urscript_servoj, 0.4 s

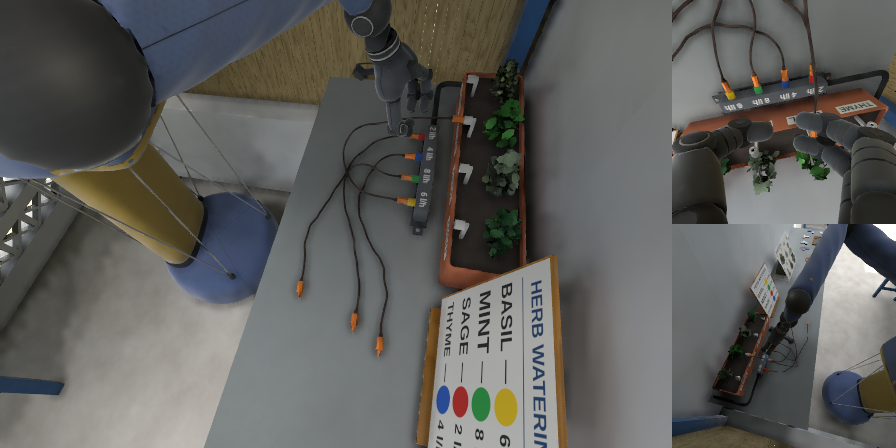R joints 114 29 -113 107 -67 -4 98, 833 -83 204, 37 4 -93, 33 93 17, 24, tips 0 -24 158, 15 23 160, -15 23 160. Torso joints 668. Base. Camera 769 -656 785, -13 46 -88, 99 9 -10
servoj([1.9826, 0.5065, -1.9658, 1.8727, -1.1631, -0.0781, 1.7191])
rq_move(214)
set_thumb([0.000, -0.024, 0.158])
set_index([0.015, 0.023, 0.160])
set_middle([-0.015, 0.023, 0.160])
set_torso([0.668])
set_base([0.000, 0.000, 0.0000])

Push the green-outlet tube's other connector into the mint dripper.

servoj([2.0033, 0.7123, -1.9924, 2.2151, -1.1510, -0.4584, 2.1364])
set_thumb([0.000, -0.025, 0.159])
set_base([0.000, 0.000, -0.0006])
